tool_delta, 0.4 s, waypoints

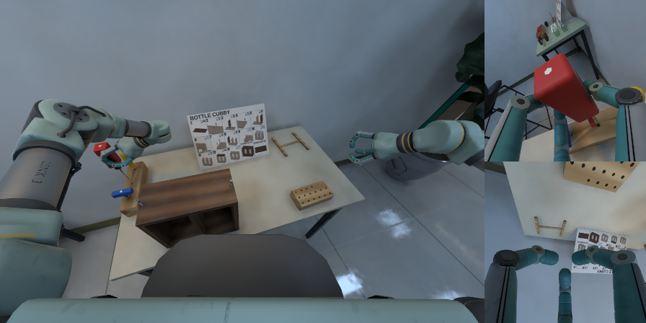R 419 439 434, -35 76 55, -94 -32 -15, 22, tips 0 -19 132, 16 9 132, -16 9 133. L -524 468 422, -90 36 -26, -28 -2 96, 29, tips 0 37 146, 6 -14 141, -7 -14 141. Base. Head 0 49. Camera 729, 0 76 66, 100 0 0

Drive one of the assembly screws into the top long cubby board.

R499496502500500500500t500500500i500500500m500500500 L499502497500500500485t500456476i495532487m505532487 B488512500
